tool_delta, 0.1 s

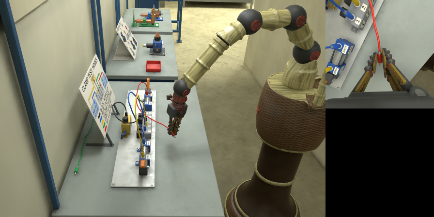R 72 928 1228, -13 99 11, 84 5 55, 14. Base. Camera 1880, 1 54 84, 100 -3 0

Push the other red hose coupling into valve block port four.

R522503480502528490486 B500500500
